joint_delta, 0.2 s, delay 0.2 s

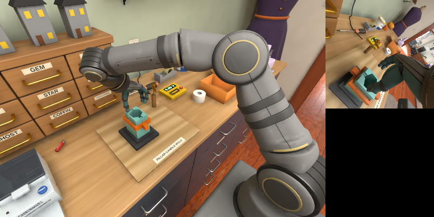R joints 8 37 44 76 -57 97 122, 533 66 154, -3 1 -100, 10 -100 -1, 59, tips 13 4 105, 17 75 106, 4 77 105. Torso joints 534. Base. Camera 138 298 513, 56 -52 -65, -68 -73 0

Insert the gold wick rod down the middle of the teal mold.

R752414585628447186123481t500515498i500491500m500490500 B500500500
